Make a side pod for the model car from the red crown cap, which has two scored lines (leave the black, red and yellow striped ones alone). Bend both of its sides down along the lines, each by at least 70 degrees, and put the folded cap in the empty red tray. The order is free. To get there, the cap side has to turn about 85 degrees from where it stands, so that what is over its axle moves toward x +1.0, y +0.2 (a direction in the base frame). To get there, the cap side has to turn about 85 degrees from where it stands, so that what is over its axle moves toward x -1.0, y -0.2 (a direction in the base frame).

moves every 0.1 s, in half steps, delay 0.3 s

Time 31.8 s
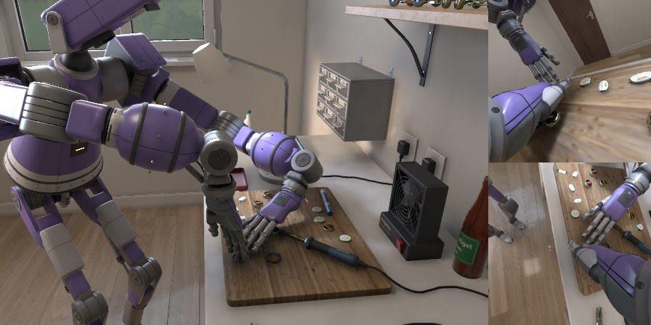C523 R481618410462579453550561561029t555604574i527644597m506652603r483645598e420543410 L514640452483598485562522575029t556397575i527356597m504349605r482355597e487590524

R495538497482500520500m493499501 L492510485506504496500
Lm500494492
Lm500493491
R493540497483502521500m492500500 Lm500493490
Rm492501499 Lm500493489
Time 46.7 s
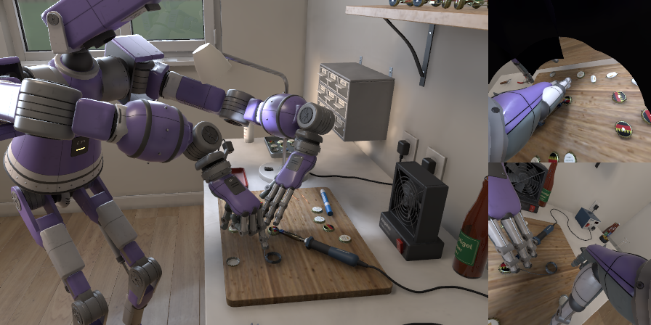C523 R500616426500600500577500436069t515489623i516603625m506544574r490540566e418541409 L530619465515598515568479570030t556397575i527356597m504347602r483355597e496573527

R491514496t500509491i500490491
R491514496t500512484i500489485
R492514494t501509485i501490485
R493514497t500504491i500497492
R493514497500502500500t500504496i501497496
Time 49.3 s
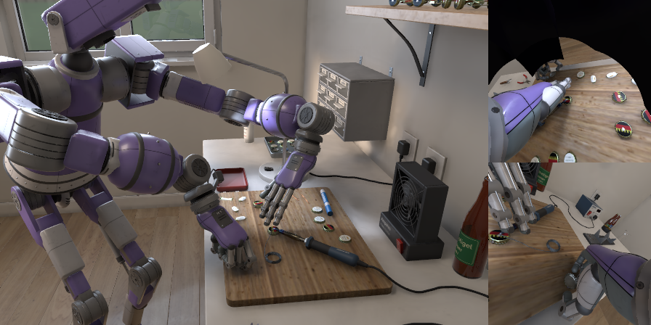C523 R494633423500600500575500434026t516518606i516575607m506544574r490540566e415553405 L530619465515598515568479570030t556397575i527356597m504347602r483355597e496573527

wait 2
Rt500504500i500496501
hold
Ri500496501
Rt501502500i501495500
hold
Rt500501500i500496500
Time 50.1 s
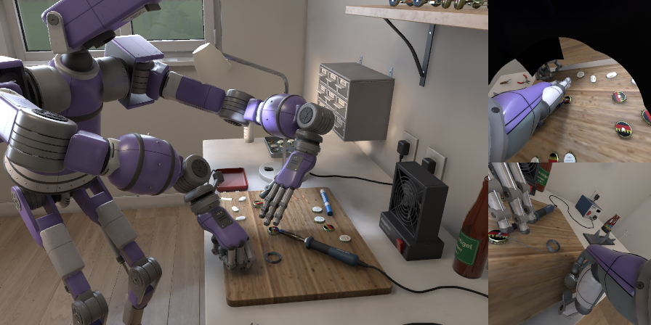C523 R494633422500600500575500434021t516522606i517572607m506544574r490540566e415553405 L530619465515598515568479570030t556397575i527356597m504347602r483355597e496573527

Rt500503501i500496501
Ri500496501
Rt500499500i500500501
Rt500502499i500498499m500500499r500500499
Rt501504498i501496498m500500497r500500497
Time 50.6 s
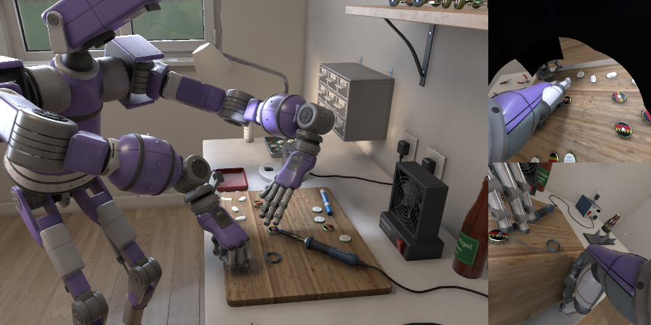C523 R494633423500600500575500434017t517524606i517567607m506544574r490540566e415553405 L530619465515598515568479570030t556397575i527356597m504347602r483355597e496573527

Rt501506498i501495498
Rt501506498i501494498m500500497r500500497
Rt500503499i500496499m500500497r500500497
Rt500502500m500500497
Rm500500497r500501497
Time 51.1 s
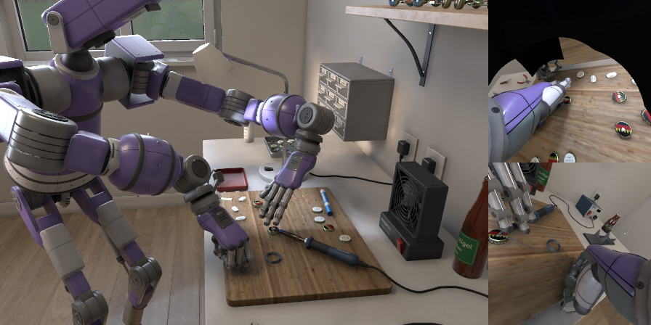C523 R494633423500600500575500434014t517526606i518566607m506544571r490540563e415553405 L530619465515598515568479570030t556397575i527356597m504347602r483355597e496573527

hold
R500500500
R500492500
R500486500
R498484499t500502499
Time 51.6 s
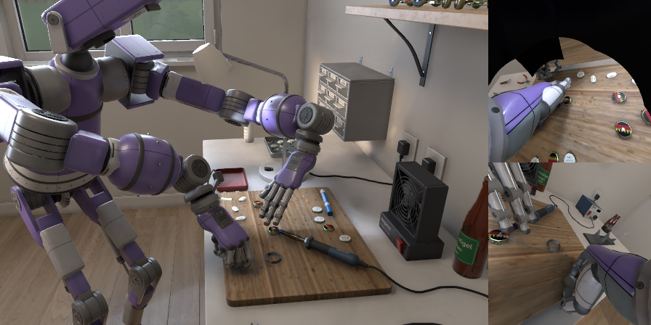C523 R494633423500600500575500434014t517526606i517566607m506544567r490541559e415553405 L530619465515598515568479570030t556397575i527356597m504347602r483355597e496573527

R500486500t500504498i501495499m500501499
R500492500t500505498i501494498m500501498r500501499
Rt500505498i501493498m500501498r500501498
hold
Rm500500498r500501498
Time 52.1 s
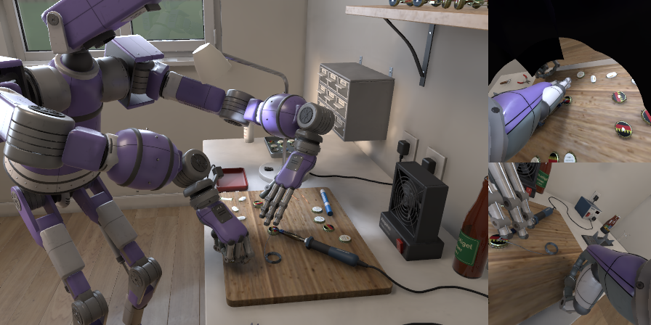C523 R494630423500600500575500434013t518527606i517566608m506545566r490542558e414551404 L530619465515598515568479570030t556397575i527356597m504347602r483355597e496573527

R496502503500506500500
R490502506500520500500
R486504511500530500500
R483504512500534500500e518504518
R483506512500534500500
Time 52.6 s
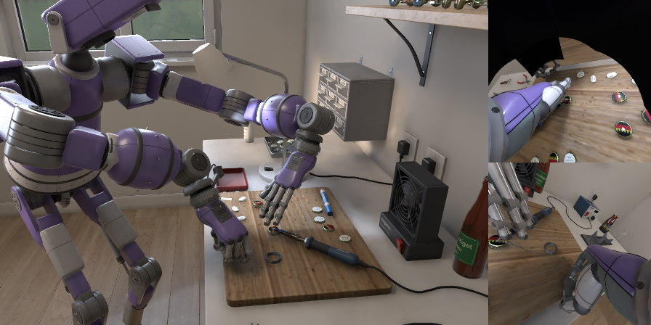C523 R492630424500600500568500427013t518527607i517566608m506545564r490543556e415552405 L530619465515598515568479570030t556397575i527356597m504347602r483355597e496573527

R484504510500534500500
R483504512500532500500
R483504512499532502500
R485506513499532502500
R486506511500534500500e516508519
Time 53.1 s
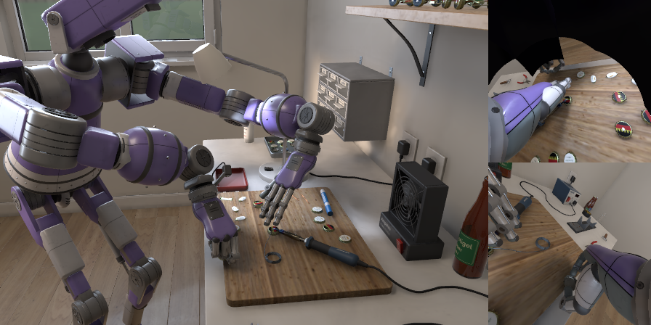C523 R488631426500600500545500411013t518527607i517566608m506545563r490543556e419554409 L530619465515598515568479570030t556397575i527356597m504347602r483355597e496573527

R483506512500534500500
R483504512500534500500
R487502509500524500500
R494502504499512502500
hold
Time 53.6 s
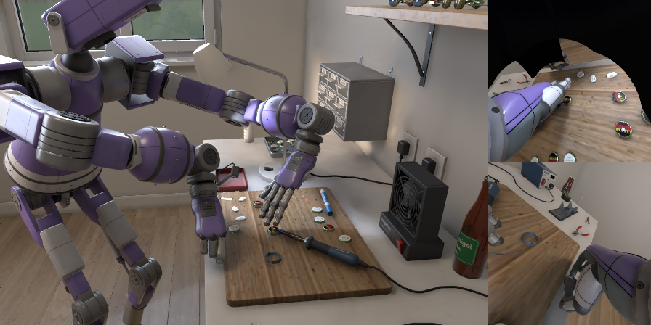C523 R483633430500600500513500401013t518527607i517566608m506545563r490543556e423557414 L530619465515598515568479570030t556397575i527356597m504347602r483355597e496574527

hold
R500508500
R500514500
R500518500
R500518500
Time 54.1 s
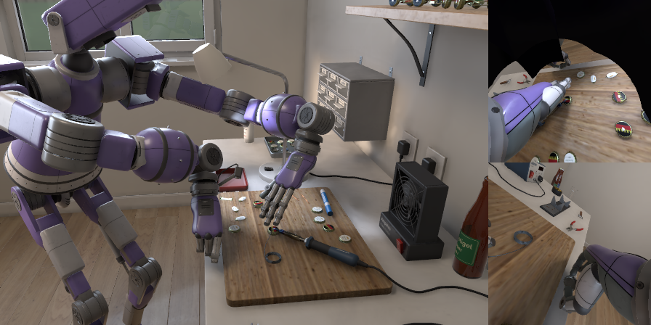C523 R483633430500600500510500401013t518527607i517566608m506545563r490543556e423558415 L530619465515598515568479570030t556397575i527356597m504347602r483355597e496574527

R500514500
R500508500
R500506500t499505498m500500499
R500508500
hold
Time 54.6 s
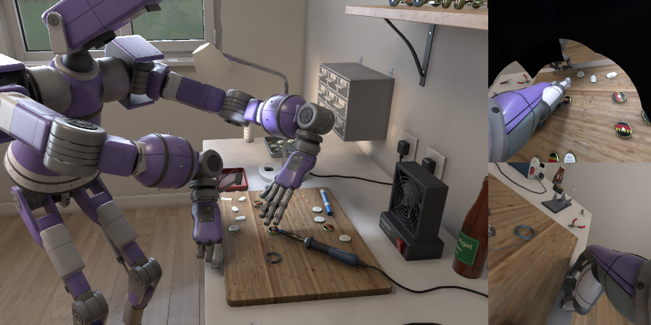C523 R483637430500600500511500401013t518527607i517566608m506545563r490543556e423561415 L530619465515598515568479570030t556397575i527356597m504347602r483355597e496574527

hold
Rt499504499i501494498
Rt500501499i501498499
Rt500499500i500501500
Rt500498500
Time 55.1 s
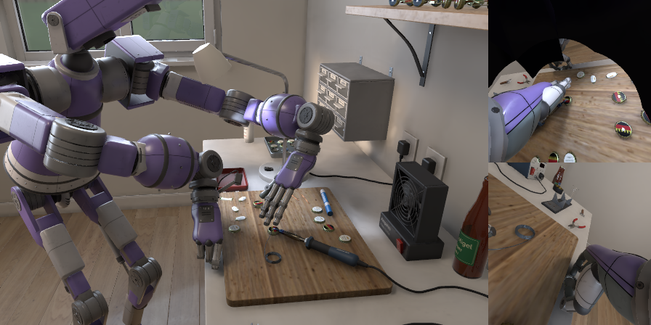C523 R483637430500600500510500401013t517527606i517566608m506545563r490543556e423561415 L530619465515598515568479570030t556397575i527356597m504347602r483355597e496574527

Rt500497500i499502500
Rt500497500i500503500
Rt499494500i499507500m500500502r500499501
Rt499493500i499508500m500499506r500499505
Rt500496500i499508500r500499505
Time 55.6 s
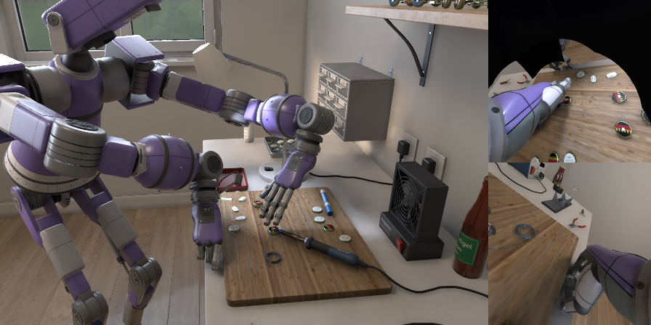C523 R483638430500600500511500401017t517524606i517568607m506545563r490543556e423561415 L530619465515598515568479570030t556397575i527356597m504347602r483355597e496574527

Ri499506500m500500506r500499505
Ri499504501m500500506r500499505
Rm500500505r500499504
Ri499501501r500499503
R500502500i500500501
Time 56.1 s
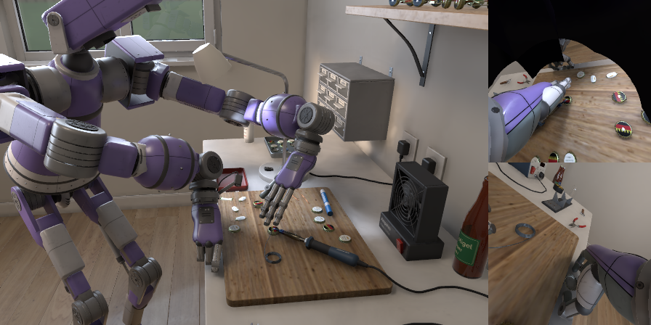C523 R483638430500600500511500401027t517519606i516577607m506544572r490541564e423561415 L530619465515598515568479570030t556397575i527356597m504347602r483355597e496574527

Ri500499501m500500501
R500500500
R498488499i500499501
R497474501i500498501
R497466501i500498500e497474492
R498464499e497472492
R496466498e495476491
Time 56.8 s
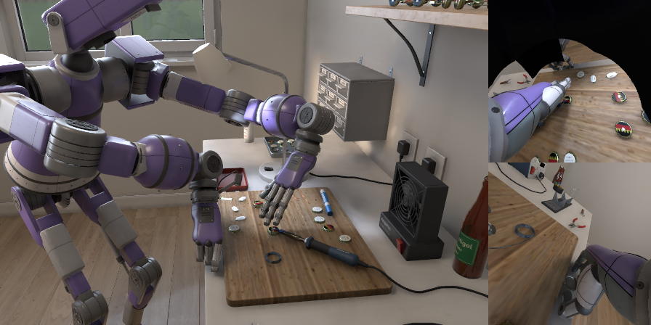C523 R483635430500600500511500401026t517519606i516576608m506544574r490540566e423560415 L530619465515598515568479570030t556397575i527356597m504347602r483355597e496574527

R498466499
R498480499
R500492500
hold
hold
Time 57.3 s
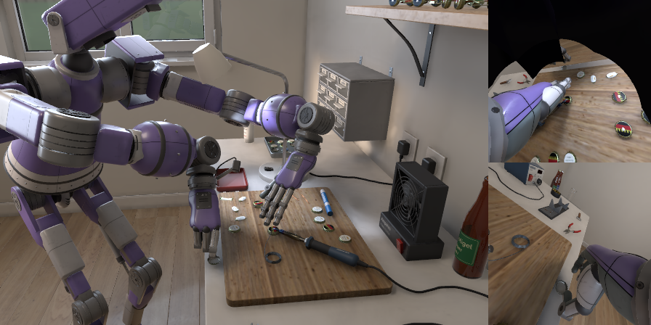C523 R482627430500600500511500401025t517519606i516575608m506544574r490540566e422554413 L530619465515598515568479570030t556397575i527356597m504347602r483355597e496574527

hold
Rt502499504i499503505
Rt501492513i498513514
Rt500482517i498524516
Rt496473512i500526509
Rt498477505
Rt500488501
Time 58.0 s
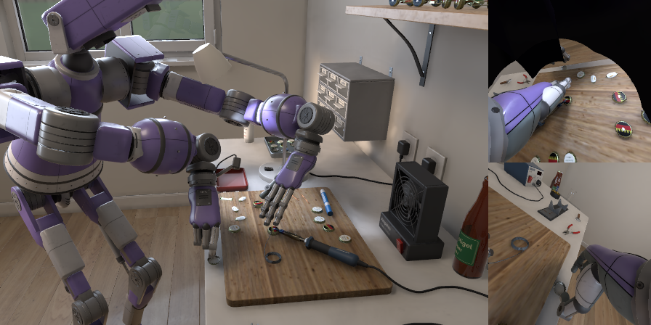C523 R482627430500600500511500401041t518511618i514589623m506544574r490540566e422554413 L530619465515598515568479570030t556397575i527356597m504347602r483355597e496574527

Rt500495499
hold
Li500501501
Lt502503503i497507508m500507507r500502502
Lt500515509i491536526m499542523r501525518
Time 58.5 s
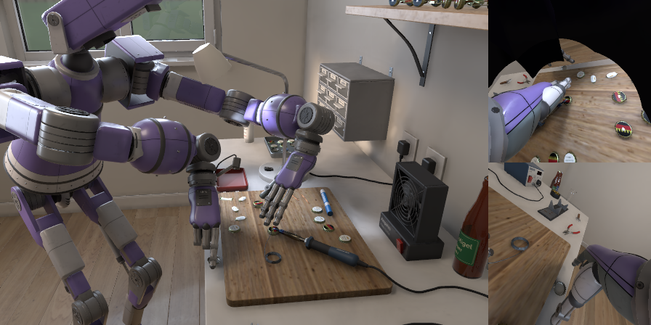C523 R482627430500600500511500401072t515488623i515606624m506544574r490540566e422554413 L530619465515598515568479570030t556397575i527357597m504347602r483355597e496574527

Lt493528513i490569530m500590510r504571520
Lt480540508i494579519m501596472r507597486
Lt469545497i499562503m502564453r506576452
Lt475533493i501531496r504534451
Lt486517495i501512497r501506475
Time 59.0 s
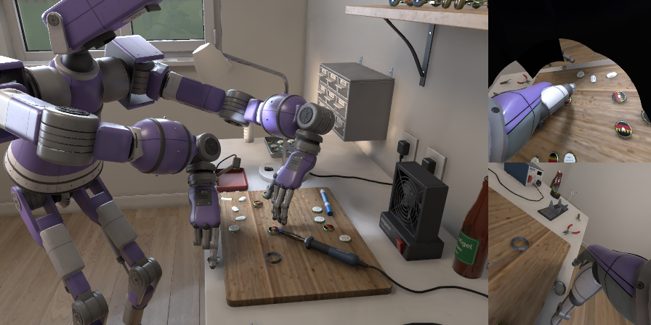C523 R482627430500600500511500401072t515488623i515606624m506544574r490540566e422554413 L530619465515598515568479570000t542429588i516431629m505447601r487444606e496574527

Lt493506498r500500493
R498500499501498498500t499506502i500498501 Lt497503499i500503499m501500496r500500497
R494498499500484496500t500509502i500496502 Li500501500
R489496499501470494500
R487496498499464493500i500495501
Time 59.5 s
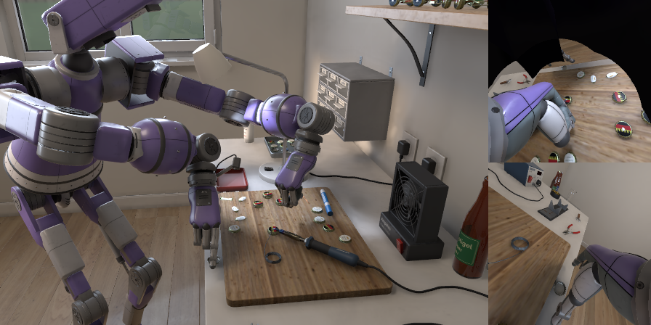C523 R482627430501600500512500401068t515491624i515605624m506544574r490540566e422554413 L530619465515598515568479570000t522455581i517452624m506456576r490460566e496574527

R486496498500462491500t500503499i500493500e469482467
R487498498499462488500i500494500
R487498498499462488500t500504500i500495500
R487498498497464488500t500506500i500494500
R487498498497464488500t500506500i500494500
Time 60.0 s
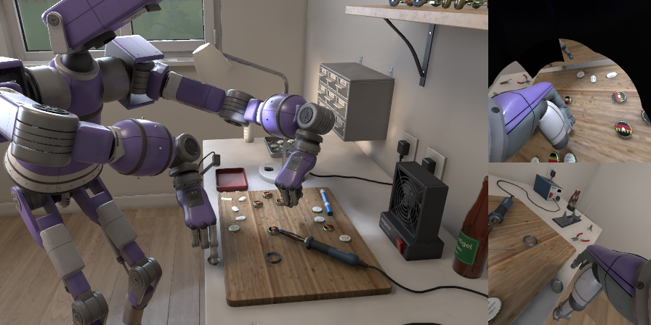C523 R479626430509600501545496411055t515499624i515595625m506544574r490540566e414550404 L530619465515598515568479570000t521456581i517452625m507456575r490460566e496574527

R487498500498464486500t500505500i500495500e462492473
R487498498496464485500t500505500i500494500
R490498497494466484500t500505500i500494500
R490500497493466486500i500495500
R489502499492466485500t500504500i500495500
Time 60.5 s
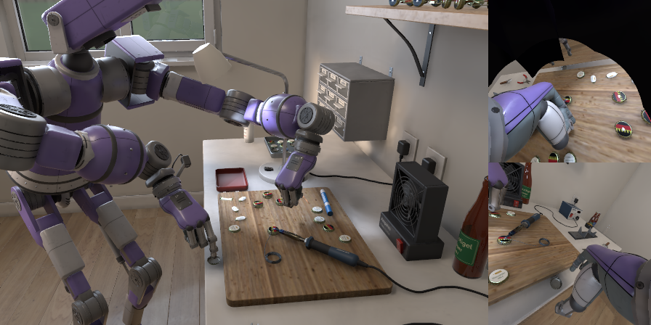C523 R476625429521598502571486431043t515507624i515586625m506544574r490540566e403549396 L530619465515598515568479570000t521456581i517452625m507456575r490460566e496574527

R489502499493466483500t500504500i500495500e458504477
R489502499491466482500t500504500i500495500
R490500497490468484500t500504500i500495500
R490502497490468484500t500504500i500495500e447530481
R492502498488468483500t500504500i500495500e444534482
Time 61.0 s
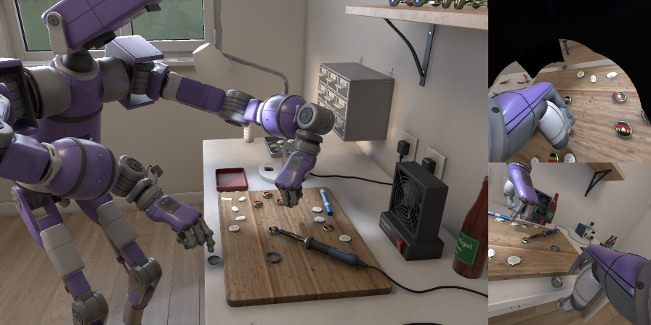C523 R474625429535594503586470458033t515513624i515578625m506544574r490540566e393550390 L530619465515598515568479570000t521456581i517452625m507456575r490460566e496574527

R492502498487468481500t500504500i500495500e451530487
R492504498487468481500t500504500i500495500
R492504498486470482500t500504500i500495500
R494504499484470481500t500504500i500495500
R496502500485470480500t500504500i500495500
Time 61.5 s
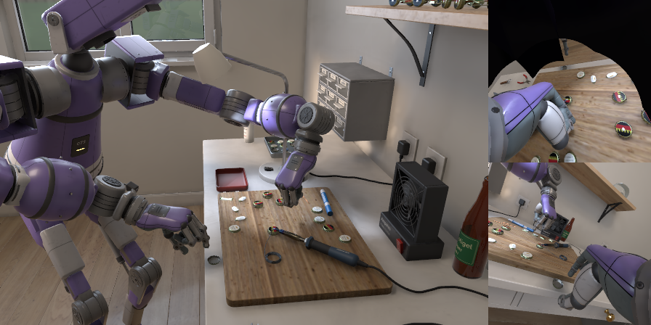C523 R472625429547588504588454486024t515518624i515571625m506544574r490540566e380557386 L530619465515598515568479570000t521456581i517452625m507456575r490460566e496574527

R494504499484472479500t500504500i500495500
R494504499483472481500t500504500i500495500e469526501
R494504499481472480500t500504500i500495500 L496500498498498499500
R496504500481474480500t499505500i500495500 L485502489496490500500
R494506499479474479500t499505500i500495500 L470504479493484501500
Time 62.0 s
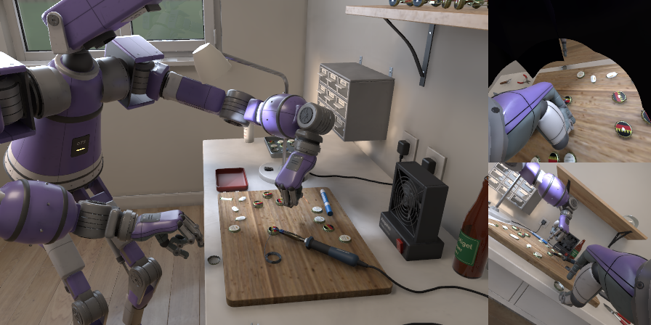C523 R471626429561579506578439517015t515524624i515564626m506544574r490540566e370565385 L530619465515598515568479570000t521456581i517452625m507456575r490460566e496574527

R496506500479476479500t500505500i501495500e492514503 L463502471490480502500
R496508500477476478500t500505500i501494500 L460504472488480503500
R497506501477476478500t500505500i501494500 L464504474488480501500
R495506502475476479500t500505500i500494500 L462504473488478501500
R497506501475478479500t500505500 L463504471488478501500
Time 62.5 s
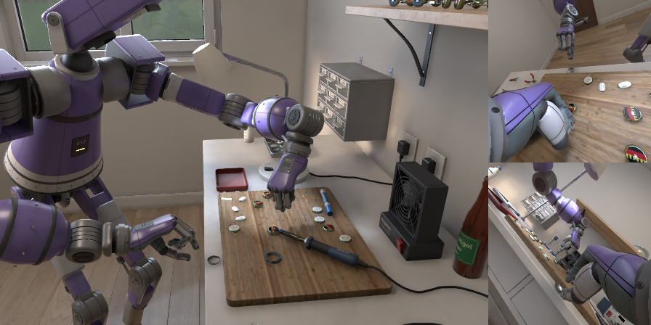C523 R470627429574566507556432548003t515532624i516556626m506544574r490540566e365570386 L522619459512599509556486582000t521456581i517452625m507456575r490460566e494579532

R497508501475480479500t500505500 L462504473488480501500
R497508501475480479500t500505500 L462504473488480501500
R498506499473482478500t500505500i500501500 L462504473490480502500
R498508499473484478500 L462504473489480504500
R500510500473484478500t500504498i500498499m500500499 L461504470488480503500
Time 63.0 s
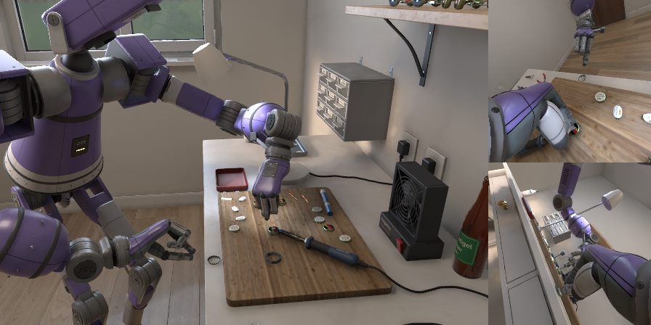C523 R470629429584554509533437571000t515537625i517550625m506544574r490540566e370569386 L512620452510599502540494591000t521456581i517452625m507456575r490460566e492585537

R499510502473484478500t500503499i500501500 L463504471488480501500
R498510499473486478500 L462504473491480500500
R500510500471488477500t500505499i500499500 L460504472490478502500
R500510500471490477500i500500501 L460504472488478501500
R501510498469490476500t501504499 L462506473488480501500
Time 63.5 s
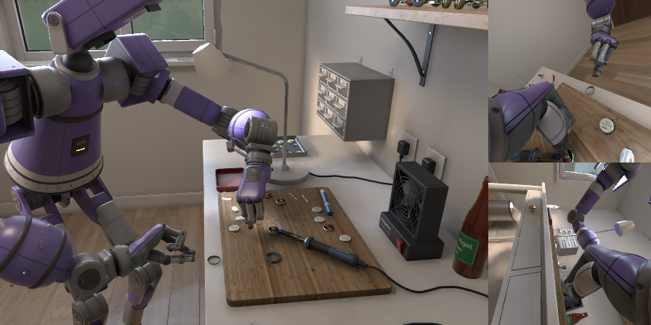C523 R469631429593536510508456589000t515537625i517549625m506544573r490540566e374570387 L501621443509599494520504598000t521456581i517452625m507456575r490460566e488591539

R501510498469490476500t501506498i501497499m500500499r500500499 L460504472488480501500
R502510501471492477500m500500498r500500498 L462504473488480501500
R502512501471494477500t500505499i500497499m500500498e509508504 L462504473488480501500
R502512501471496477500t500503499i500499500e507506503 L462504473490480502500
R503510499471498477500 L464504474491480500500
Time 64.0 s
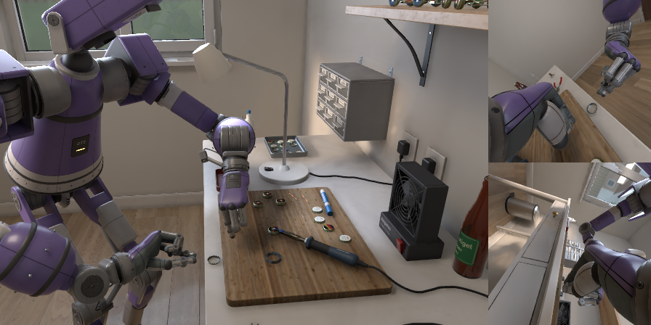C523 R470632429598520510494479598000t515539625i517550625m506544573r490540565e375573388 L492622436509599486503514599000t521456581i517452625m507456575r490460566e484598538

R503506499482498487500t501505498i501498499m500500501 L476504484494488499500
R500502500t501505498i501496498m500500499r500501499 L492500494
R499500502500500500500m500500498r500501498
Ri500496499m500500497
Rr500500498
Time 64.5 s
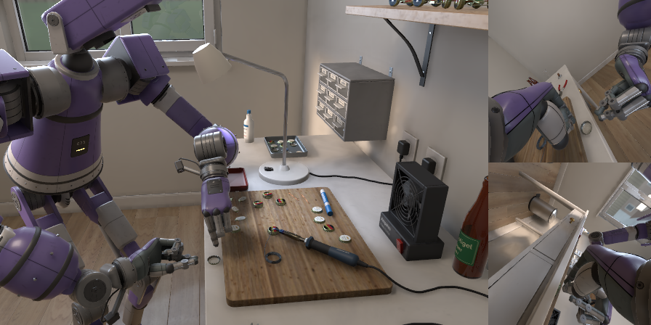C523 R470634429599507511489500599000t515540624i517551625m506544572r490540564e376574389 L485623431511597481490521597000t521456581i517452625m507456575r490460566e479603535

R503502499t500504499 L500502500
R511502501m500500499 L500506500
R518502504 L500512500
R520502505 L500514500
R521502503 L500514500
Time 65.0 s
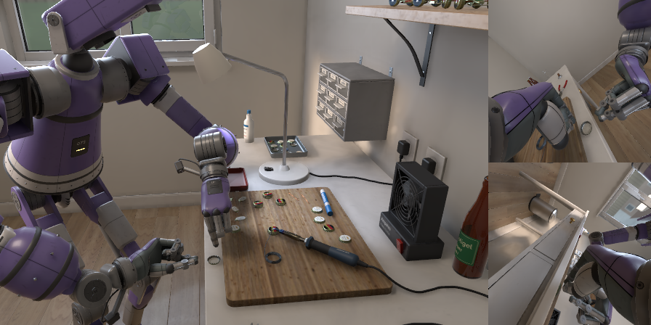C523 R471634429599507510490499599000t515539624i517551625m506544569r490541561e377575389 L485624431511597481490521597000t521456581i517452625m507456575r490460566e478604535

R517500501i501497499 L500514500
R511500501 L500514500
R506500501 L500514500
R506500501t500503498i500499499 L500514500
R508502502t501503499m500500501r500500501 L500514500
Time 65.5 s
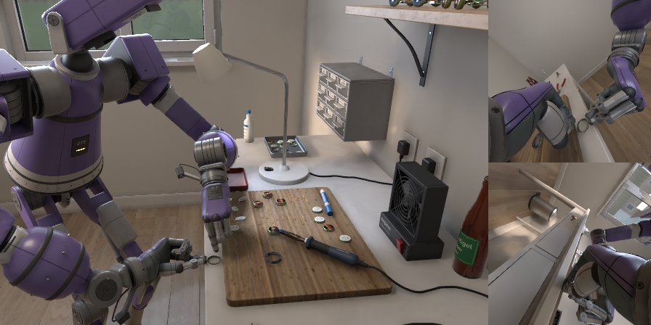C523 R476634430599507510490499599000t514539624i518550625m506544568r490541561e381575391 L485628431511597481490521597000t521456581i517452625m507456575r490460566e477605536

R508502502m500500502 L500512500
R506500501 L500508500
R507500499t501511497i501494498
Rt503523491i504482491m500500499
Rt505536481i507467478m500500498r500500498
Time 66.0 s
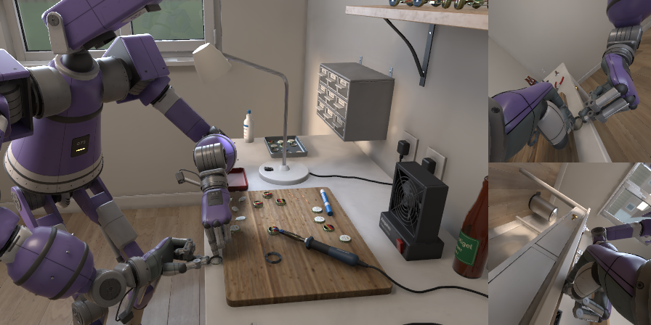C523 R477634430599507510490499599000t515538624i518548625m506544570r490541562e382576391 L484631431511597481490521597000t521456581i517452625m507456575r490460566e476606536

Rt504528487i505476487m500500497
Rt506531485i506474485m500500497r500501497
Rt508531485i506473484
R501502498m500501498r500501498
R499502497t507526488i505477487m500501498r500501498
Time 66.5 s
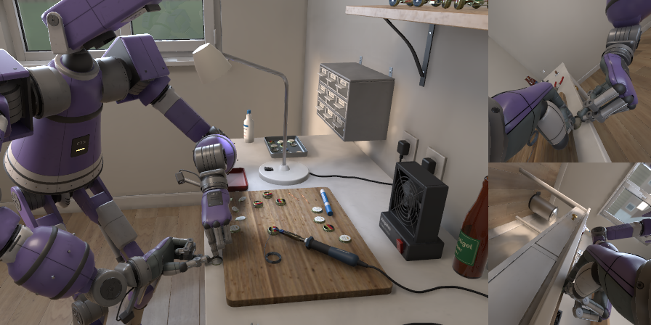C523 R477635430599507511489499599000t511541623i517547624m506544567r490542559e382576391 L484630431511597481490521597000t521456581i517452625m507456575r490460566e476606536

R498502495t507522491i504479490m500501498
R500502491t507520492i504482491m500501498r499501498
R503500495t506515495i503486494m500500497r499501498
R505500498t504503499i501498499m500501497r500501498
R506500501t503502499i501499500m500499501r500499501
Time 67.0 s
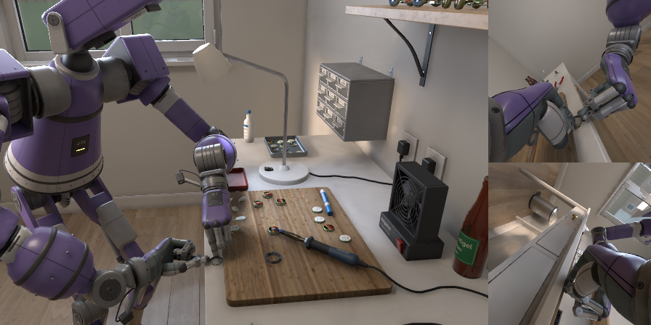C523 R477635429599507510490499599000t511542623i517548625m506545564r490543556e382576391 L484630431511597481490521597000t521456581i517452625m507456575r490460566e476606536

R506500501m500499504r500498503
Ri501499499m500499505r500498504
R508502502
Rt502503499m500500502r500500502
R507502499
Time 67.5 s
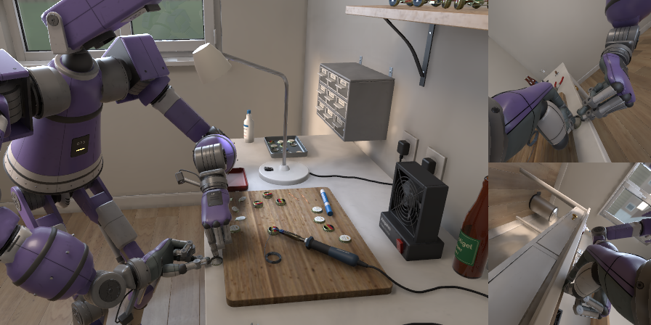C523 R477634429599507511489499599000t512539624i518550625m506544566r490542559e382576391 L484630431511597481490521597000t521456581i517452625m507456575r490460566e476606536

Rt502503499i501495499
hold
Rm500500501
L503504499
L503508499
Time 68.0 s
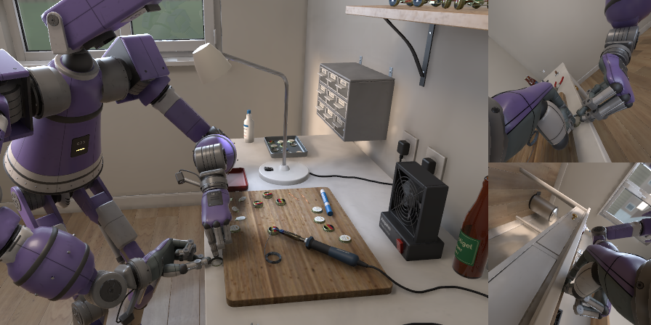C523 R478634429599507511489499599000t513539624i518549625m506544567r490542560e383576391 L484630431511597481490521597000t521456581i517452625m507456575r490460566e476606536

L502512496
L502514496
L502514496
L503510499
L502512501
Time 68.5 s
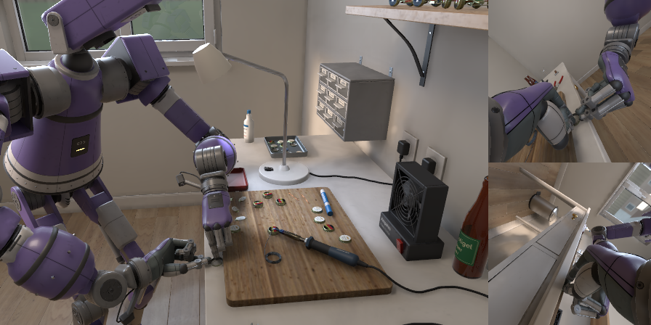C523 R478634429599507511489499599000t513539624i519549625m506544568r490542560e383576391 L485633431511597480490521597000t521456581i517452625m507456575r490460566e476606536

Rt502503498 L502516501
Rt501503499i500500499 L502518501
hold
Rt501503499i501497498
hold
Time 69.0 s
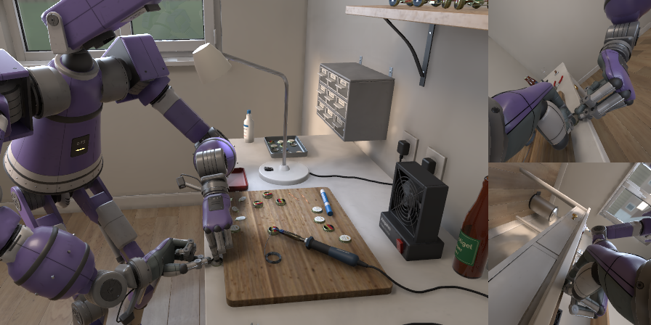C523 R478634429599507510490499599000t513539623i519550625m506544568r490542560e383576391 L485633430511597479490522597000t521456581i518453624m507456575r490460566e475607536

Rt502506498i501492497r500500501 Li499498501
Ri500492497 L502514501
Rt502507499 L502510501i499497501
Ri500492497 L502504501
Ri500491497 L501498503
R504504500 L502496501
R504504502 L500492500
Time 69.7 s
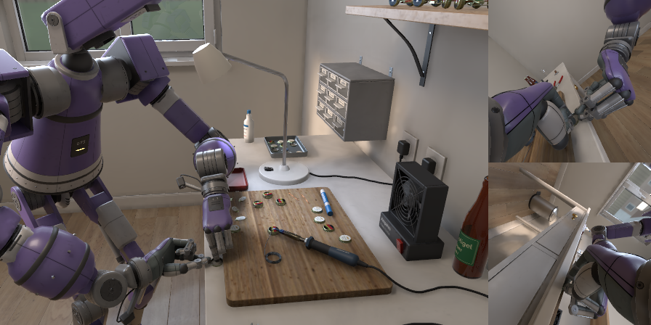C523 R478634429599507511489499599000t513540624i519549625m506544568r490542561e383576391 L485633430511597480490521597000t521456580i517452624m507456575r490460566e476607536

R503502504t503507498 L500492500i500501500
R502502505t504508498i501491497 L500492500
R504502506t503509498i500494498r500500499 L501494498i500501500
R503502508t503511497i500493497m500500499 Li500501500
Rt503504499i499499500
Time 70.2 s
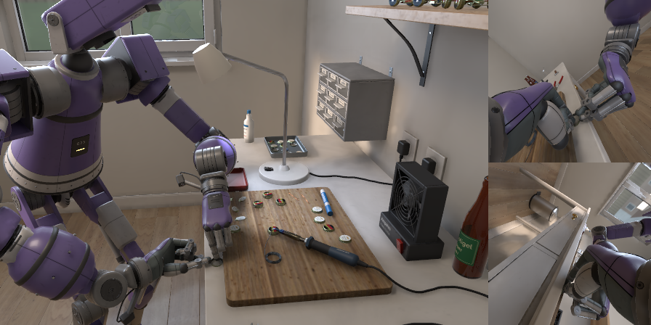C523 R478634430599507510490499599000t512540624i518548625m506544568r490542561e383576391 L485632431511597481490521597000t521456580i517451625m507456575r490460566e476606536

R502502505t504502500i500502501m500500501r500499501 L502500501
R501502507t506513496i502491496m500499500r500499500
R501502507t505514495i502490495m500500498r500500498
R500502504t503502499i499501500m500500499r500500499 L500500500
R500504504t505513495i501491496m500500499r500501499
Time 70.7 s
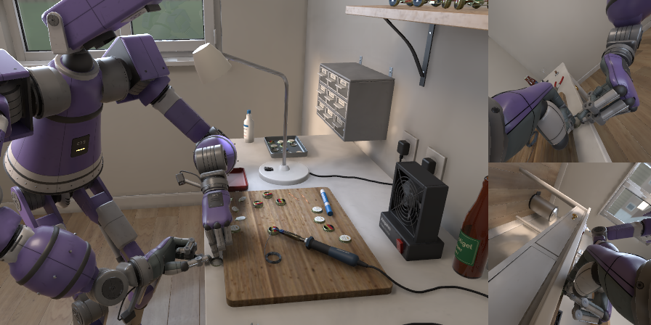C523 R478634431599507510490499599000t512542624i518546624m506544568r490541560e383576391 L485631430511597481490521597000t521456580i517452624m507456575r490460566e476606536

R498502504m500500498r500501499
R495502502t506511496i501489495r500501498
R490506497t505504499i498495498
R486508498t505504499i497497499m500500501r500500501
R487506498t506506499i498496498r500500501
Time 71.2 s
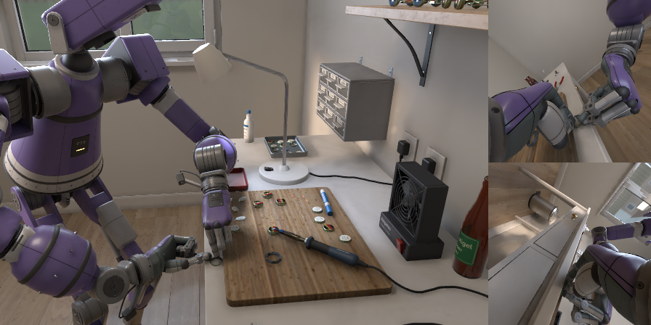C523 R478634432599506510490499599000t511545622i521545624m506544565r490542558e382576391 L485631431511597481490521597000t521456580i517452624m507456575r490460566e476606536

Rt506498501i498504501m500500503r500499503
Rt506497501i499505502m500500505r500499504
Ri500506502m500500505r500499505
Rt506500500m500500505r500499504
R500500500t506503499i501501500m500500502
